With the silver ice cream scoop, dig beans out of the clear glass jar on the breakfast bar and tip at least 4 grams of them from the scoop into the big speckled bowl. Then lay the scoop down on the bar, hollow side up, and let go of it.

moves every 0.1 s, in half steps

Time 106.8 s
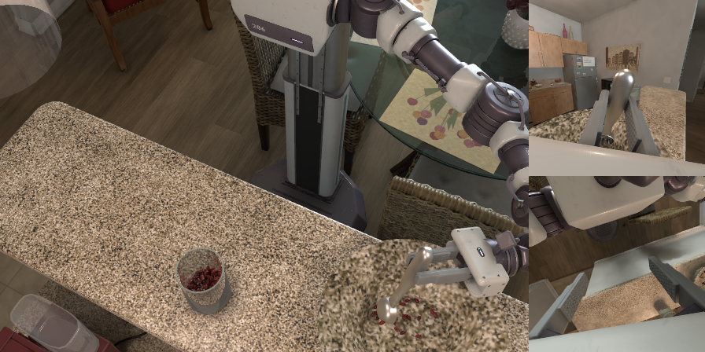C558 R471676485519598498585482450104e418643528 L545718336402485483480522596026e600725419

hold
hold
hold
hold
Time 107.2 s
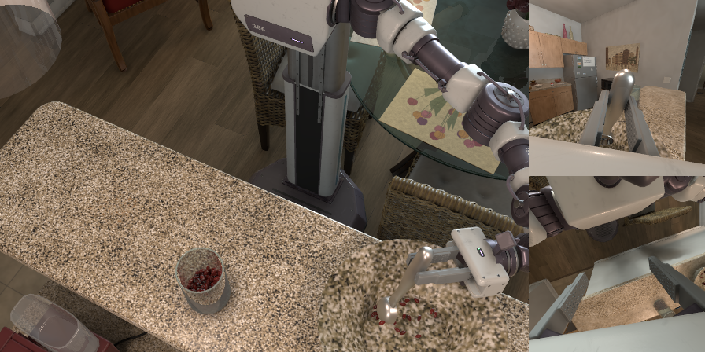C558 R471676485519598498585482450104e418643528 L545718336402485483480522596026e600725419

hold
hold
hold
hold
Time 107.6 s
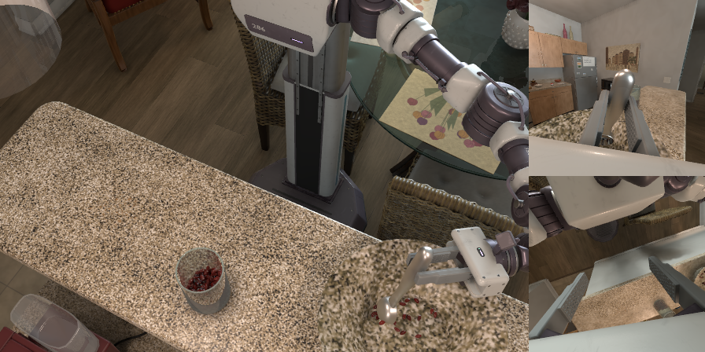C558 R471676485519598498585482450104e418643528 L545718336402485483480522596026e600725419

hold
hold
hold
hold
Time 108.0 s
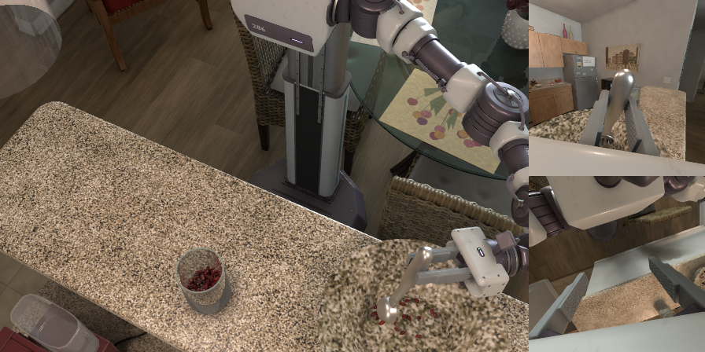C558 R471676485519598498585482450104e418643528 L545718336402485483480522596026e600725419

hold
hold
hold
hold
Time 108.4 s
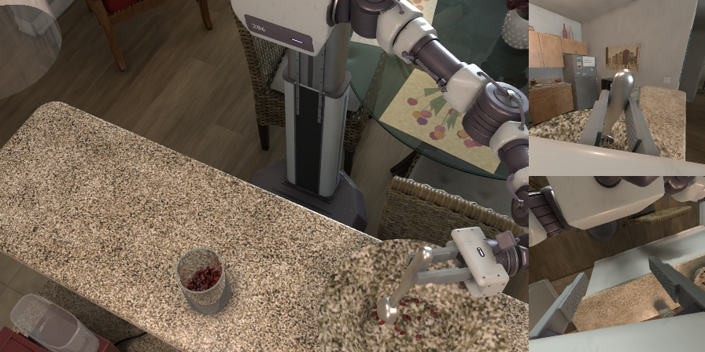C558 R471676485519598498585482450104e418643528 L545718336402485483480522596026e600725419

hold
hold
hold
hold
